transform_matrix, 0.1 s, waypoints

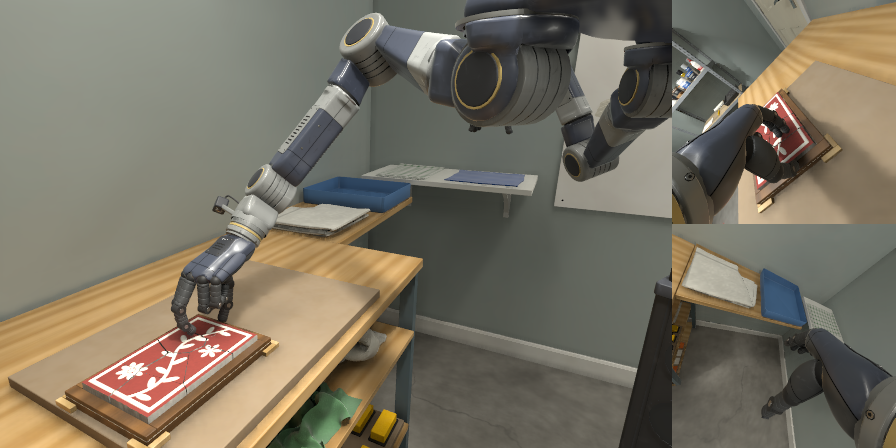R 508 -327 1177, 0 0 -100, 100 0 0, 96, tips 15 -12 123, 21 106 124, 4 106 125, -13 107 122, -28 104 102. L 367 517 919, -7 14 -99, 33 -93 -15, 47, tips 15 -16 124, 24 -78 125, 6 -79 125, -10 -40 65, -21 -40 59. Base. Camera -235 653 1253, 81 -51 -29, -54 -84 0
right matrix: 0.000 1.000 -0.002 0.508 1.000 0.000 0.002 -0.327 0.002 -0.002 -1.000 1.177; gripper: 0.096; thumb: 0.015 -0.012 0.123; index: 0.021 0.106 0.124; middle: 0.004 0.106 0.125; ring: -0.013 0.107 0.122; little: -0.028 0.104 0.102
left matrix: 0.943 0.326 -0.069 0.367 0.333 -0.933 0.138 0.517 -0.020 -0.153 -0.988 0.919; gripper: 0.047; thumb: 0.015 -0.016 0.124; index: 0.024 -0.078 0.125; middle: 0.006 -0.079 0.125; ring: -0.010 -0.040 0.065; little: -0.021 -0.040 0.059
base: 0.000 0.000 0.000

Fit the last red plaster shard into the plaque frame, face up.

right matrix: 0.000 1.000 -0.001 0.508 1.000 0.000 0.001 -0.326 0.001 -0.001 -1.000 1.177
left matrix: 0.943 0.326 -0.068 0.366 0.333 -0.933 0.137 0.517 -0.019 -0.152 -0.988 0.936; gripper: 0.088; thumb: 0.015 0.007 0.124; index: 0.024 -0.098 0.126; middle: 0.006 -0.100 0.125; ring: -0.010 -0.039 0.065
